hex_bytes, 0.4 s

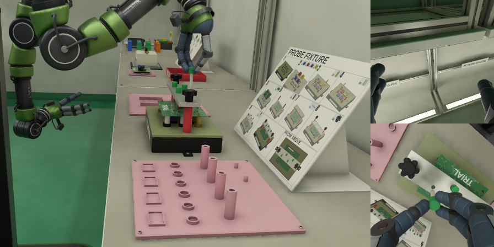R 28 125 953, -2 100 1, -75 -2 66, 6, tips 0 -11 145, 12 12 146, -12 11 146. L -392 353 1440, 86 -31 41, -47 -13 87, 126, tips 0 75 145, 12 -74 147, -12 -74 147. Base. Camera 325, 2 28 96, 100 -6 0

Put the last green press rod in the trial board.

81180189C78A7B47FCFFF800800800800800800800800800800800800800800800000800800800800800800800800800800800800
